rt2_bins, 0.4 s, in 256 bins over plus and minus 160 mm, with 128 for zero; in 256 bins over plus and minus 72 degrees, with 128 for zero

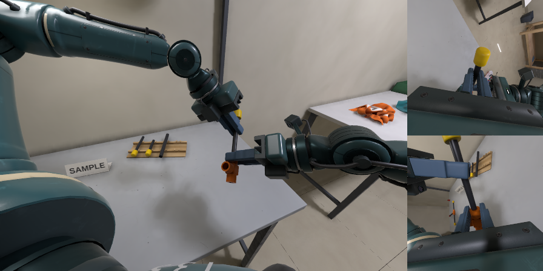R 364 84 198, 2 86 -50, 54 -43 -72, 22. L 429 102 239, 27 -54 -80, -11 -84 53, 10. Base. Camera 108 39 449, 73 36 -58, 44 -90 0

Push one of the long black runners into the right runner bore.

0 129 128 129 128 128 128 255 134 130 131 129 128 128 255 128 128 128
